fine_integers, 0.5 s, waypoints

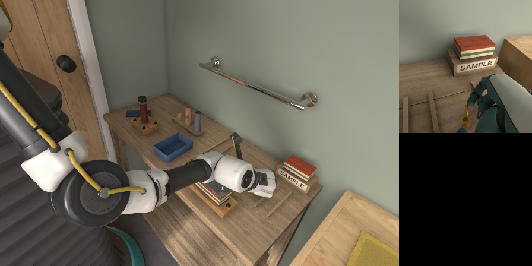R 450 -511 22, 40 31 -86, 62 -78 0, 23, tips 16 20 107, 17 72 108, 7 45 63, -10 43 56, -22 42 51. Base. Camera -67 -632 572, 68 44 -59, 57 -82 4
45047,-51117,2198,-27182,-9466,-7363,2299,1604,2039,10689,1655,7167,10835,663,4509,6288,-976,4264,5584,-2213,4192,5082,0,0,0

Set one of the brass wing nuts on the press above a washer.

44885,-50949,1541,-27984,-7705,-7708,783,1650,2723,10482,1780,6374,10579,663,4511,6279,-984,4280,5569,-2152,4110,5157,-3,6,-2
